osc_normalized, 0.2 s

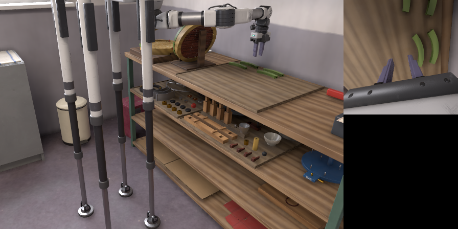R 793 -252 957, -1 1 -100, 100 -7 -1, 36. Base. Camera -591 -1236 1365, 55 71 -44, 79 -61 2

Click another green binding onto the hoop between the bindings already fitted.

[0.280, -0.077, -0.120, 0.004, -0.008, 0.013, 0.35, 0.000, 0.000, 0.000]
